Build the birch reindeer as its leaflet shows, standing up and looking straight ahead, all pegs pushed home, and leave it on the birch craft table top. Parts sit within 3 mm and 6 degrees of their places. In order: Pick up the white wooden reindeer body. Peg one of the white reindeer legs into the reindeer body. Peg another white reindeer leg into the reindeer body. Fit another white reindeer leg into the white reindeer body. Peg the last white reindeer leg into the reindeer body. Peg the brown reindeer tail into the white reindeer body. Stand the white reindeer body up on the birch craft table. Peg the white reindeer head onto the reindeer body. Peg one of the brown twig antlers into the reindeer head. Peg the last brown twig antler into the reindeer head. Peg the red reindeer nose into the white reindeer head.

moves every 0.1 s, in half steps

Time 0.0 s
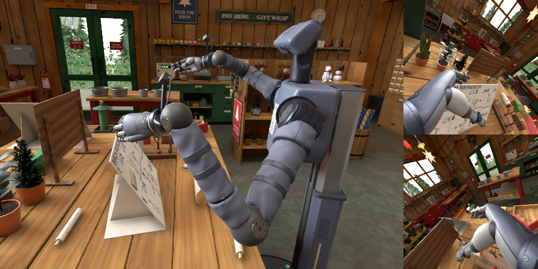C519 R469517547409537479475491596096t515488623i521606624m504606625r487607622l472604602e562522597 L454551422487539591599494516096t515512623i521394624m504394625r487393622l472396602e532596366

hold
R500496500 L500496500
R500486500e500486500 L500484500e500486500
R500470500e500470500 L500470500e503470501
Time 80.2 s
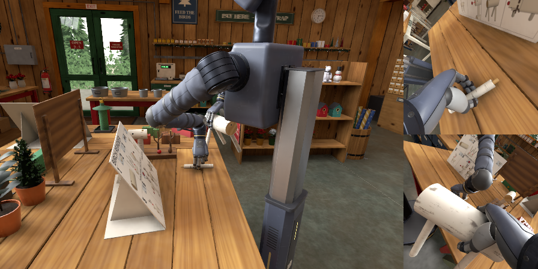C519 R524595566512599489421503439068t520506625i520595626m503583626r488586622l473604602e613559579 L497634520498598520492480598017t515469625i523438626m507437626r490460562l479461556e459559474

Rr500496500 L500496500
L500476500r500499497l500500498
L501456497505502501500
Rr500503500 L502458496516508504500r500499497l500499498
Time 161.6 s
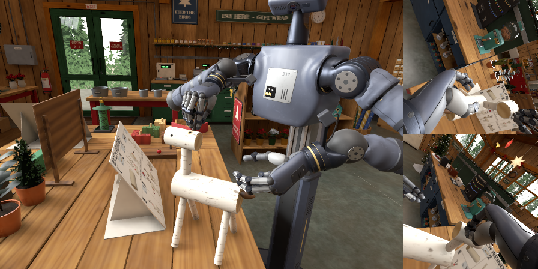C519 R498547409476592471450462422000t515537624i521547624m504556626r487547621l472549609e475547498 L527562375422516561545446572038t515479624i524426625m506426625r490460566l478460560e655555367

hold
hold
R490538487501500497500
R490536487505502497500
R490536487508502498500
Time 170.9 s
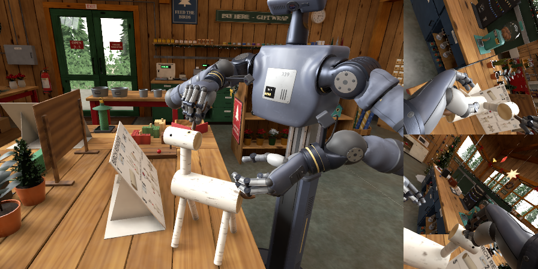C519 R498543411473588460460452422002t516536624i521551624m504554626r488548622l473550610e473547506 L526562374422516561545446571038t515479624i524426625m506426625r490460566l478460560e655555367

R498500497508496498500
R497504495
R497510495503498498500
R497516495
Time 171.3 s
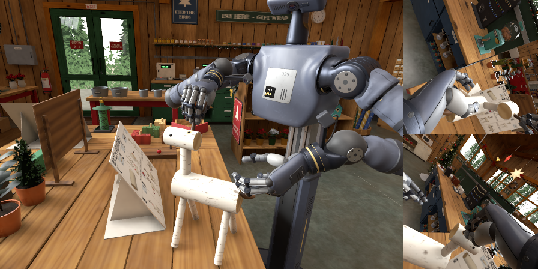C519 R498543410475589463461456419001t515536624i520551625m504555626r488548622l473550610e473545505 L527562374422516561545446571038t515479624i524426625m506426625r490460566l478460560e655555367

R494520494t499507498m500494497
R494526494t499508498i500498499m500493497
R491528493t499509498i500497499
R491526493t499509497i500498499
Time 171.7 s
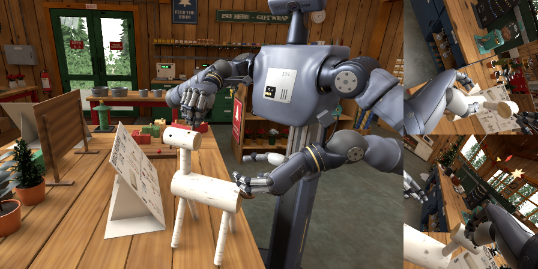C519 R498545409474589463461456419000t516537624i520549624m504554626r488548622l473550610e473547505 L527562375422516561545446571038t515479624i524426625m506426625r490460566l478460560e655555367

hold
R495518496t498508497
Rt500510497m500495498
hold
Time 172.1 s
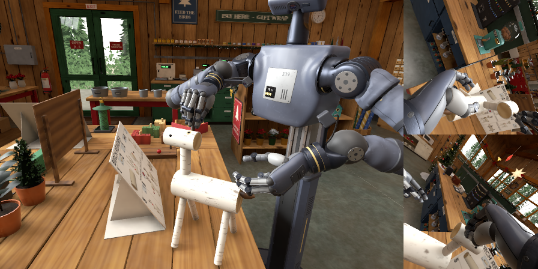C519 R498546409474590464461456419000t516537624i520549624m503555626r488548622l473550610e473547505 L527562374422516561545446571038t515479624i524426625m506426625r490460566l478460560e655555367

R496512498
R497506499
R496506498504502500500i500497499m501493497r500499500l500499500
R497506495510504501500
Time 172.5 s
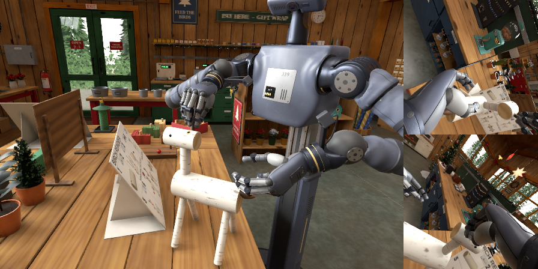C519 R497545409474591467460458418000t516538624i521549624m503555626r488547622l473549610e473546504 L527562374422516561545446571038t515479624i524426625m506426625r490460566l478460560e655555367

R500506493513504502500
R500506493513502502500
R498506497508502502500
hold
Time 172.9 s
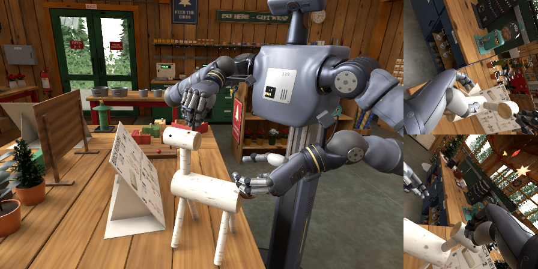C519 R498545409471592474460464416000t517538624i521549624m503555626r488547622l473549610e473543498 L527562374422516561545446571038t515479624i524426625m506426625r490460566l478460560e655555367

hold
R496512498502500499500
R494520494503500498500e499500503
R493524492505500497500
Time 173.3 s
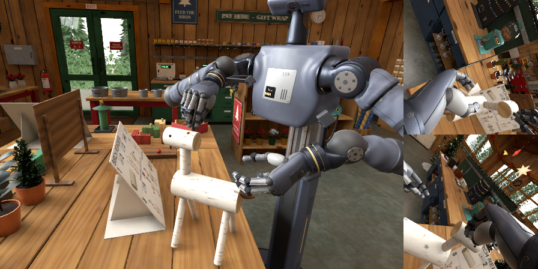C519 R497546408472592474460464416000t517539624i521548624m503555626r488547622l473549610e473543498 L527562374422516561545446571038t515479624i524426625m506426625r490460566l478460560e655555367

R492528491t498508497
hold
Rt499509497
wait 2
R495516496
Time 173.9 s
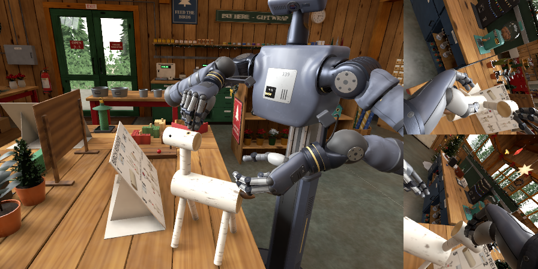C519 R497547408472593476460465415000t518539624i521548624m503555626r488547622l473549610e473543498 L527562375422516561545446571038t515479624i524426625m506426625r490460566l478460560e655555367

R497508499
R497502499500500500500
R500498500498500501500
R501496502
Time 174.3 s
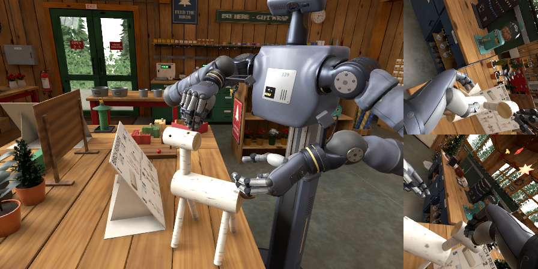C519 R497546408472593476460466415000t518538624i521548624m503554626r488547622l473549610e473542497 L526563374422516561545446571038t515479624i524426625m506426625r490460566l478460560e655555367

R501494502t498508498i500499500m501494498
Rt498505498i500501500m501496498
Rt497506498m501495498
Rt497504498i500501500m500496498
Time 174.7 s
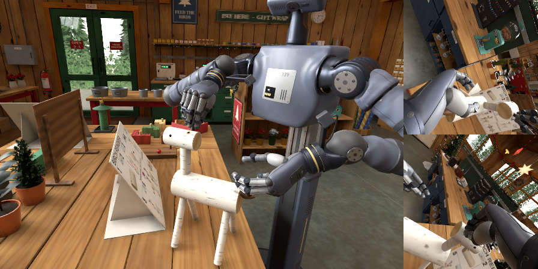C519 R497546408472593476460466415000t518537624i521550624m504554626r488547622l473549610e473542497 L526562374422516561545446571038t515479624i524426625m506426625r490460566l478460560e654555367

hold
hold
R501500502t498506498
hold
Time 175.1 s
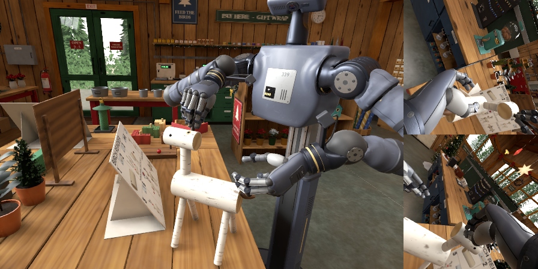C519 R498546408472593475460465415000t518537624i521550624m503554626r488547622l473549610e473542497 L527562374422516561545446571038t515479624i524426625m506426625r490460566l478460560e654555367

R500500504
Rt498504499
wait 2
Ri500501500r500501500l500501500
Rt498501500i500503501m501500499r499506500l499505500
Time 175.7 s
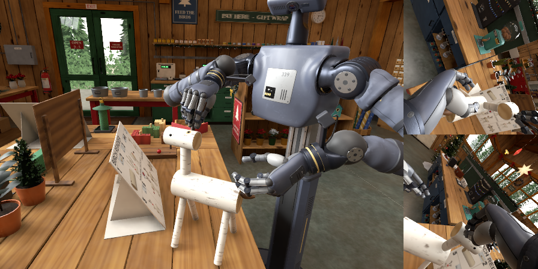C519 R498546408472593475460465415000t518537624i521551624m503554626r488547622l473549609e473542498 L527562374422516561545446571038t515479624i524426625m506426625r490460566l478460560e655555367

Rt497499500i500507501m500504499r500511501l499510500
Rt497498500i500507501m500505499r500510500
Rt497498500r500507500
Rl501504500
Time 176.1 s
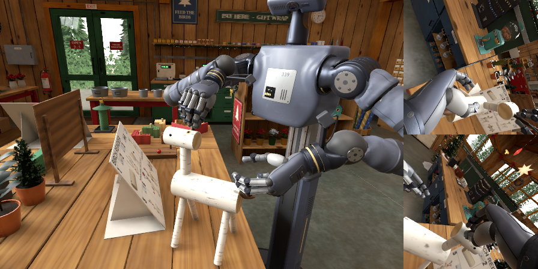C519 R498545408472593475460465415009t516535624i521558626m504559625r487558622l472559609e473542498 L527562374422516561545446571038t515479624i524426625m506426625r490460566l478460560e655555367

Rt498497500i500503500m500503500r500504500l501505500
Rt498497500
Rt498497500
Rt499499500
Rt501498500i500503500m500503500r500503500l500503500
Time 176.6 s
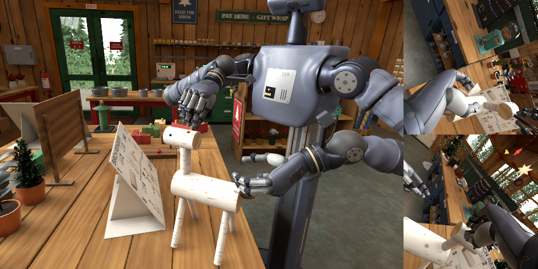C519 R498545408472593475460465415015t514531624i521561626m504561625r487562622l473563609e473542498 L527562374422516561545446571038t515479624i524426625m506426625r490460566l478460560e655555367

hold
hold
hold
Rt500497500i500503500m500503500r500503500l500503500
hold
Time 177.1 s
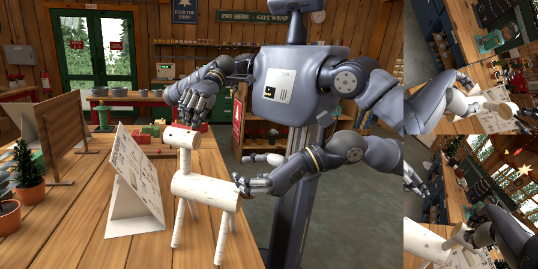C519 R498545408472593475460465415020t515529624i521564626m504565625r487565622l473567610e473542498 L527562374422516561545446571038t515479624i524426625m506426625r490460566l478460560e655555367

Rt500498500r500502500
hold
R502490503t500495500i500505500m501505500r500505500l500505500
R508470509
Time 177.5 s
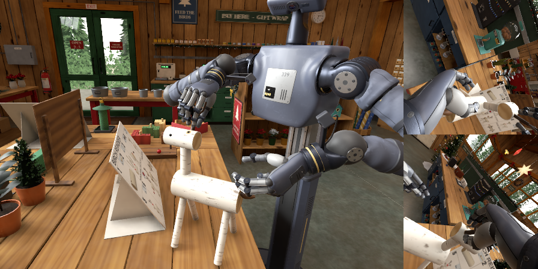C519 R498544409472593475460465415029t515525624i521569626m504569625r487569622l473571610e473542497 L526562374422516561545446571038t515479624i524426625m506426625r490460566l478460560e655555367

R507454517t500493500i500507500m500506500r500507500l500507500
R503444524t500493500i500506500m500506500r500506500l499506500
R494442529
R485446534503500501500
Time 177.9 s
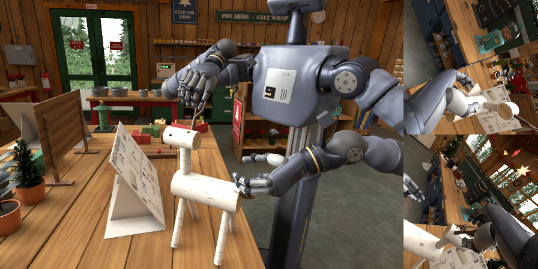C519 R498532414472593475460465415043t515518624i521576626m504576625r487576622l472578610e471536497 L527562374422516561545446571038t515479624i524426625m506426625r490460566l478460560e655555367

R473456541508504498500t500504500i500498500m500499500r500495500l500495500
R454472548512506497500t501509499i500495499m500497500e485462541
R435488555519508496500t500505500i500495500m500495500e478452573
R419502564523510496500t500501500i500499500m500499500e485460581
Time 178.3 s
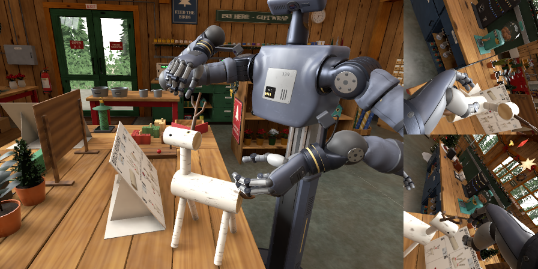C519 R486527426473595488455476414033t515524624i521571625m504572625r487571622l472573610e467527506 L527562374422516561545446571038t515479624i524426625m506426625r490460566l478460560e655555367

R411510569526514496500t500504500i500498500m500499500
R408512568527514495500t500501500i500499500
R411514569525516495500t500505499i500497499m500498499
R414516571522520494500t500498500i500500501m500498500
